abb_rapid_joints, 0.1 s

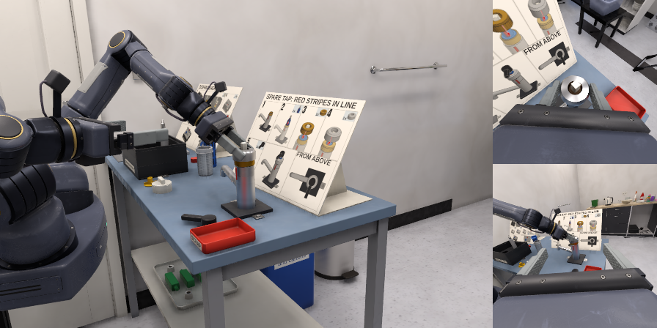R joints 41 -20 -22 135 67 85 50, 299 -281 260, 80 60 -7, 60 -80 -5, 110. L joints -3 39 42 104 86 -35 69, 536 -76 153, 65 -40 -64, -52 -85 0, 57. Torso joints 461. Base. Camera 320 -995 377, 23 94 -26, 97 -24 -4
T_ROB_R: MoveAbsJ [41.1,-20.0,-21.9,135.1,66.7,85.3,50.4], vmax, fine, tool0;
T_ROB_R: g_MoveTo 110.0;
T_ROB_L: MoveAbsJ [-3.4,39.4,42.2,103.6,86.0,-35.2,68.9], vmax, fine, tool0;
T_ROB_L: g_MoveTo 56.7;
Set_torso [461.3];
Set_base [0.0,0.0,0.0];

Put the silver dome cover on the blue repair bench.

T_ROB_L: MoveAbsJ [-3.1,37.0,44.5,101.0,93.8,-36.9,61.6], vmax, fine, tool0;
T_ROB_L: g_MoveTo 46.9;
Set_base [0.0,0.1,0.0];
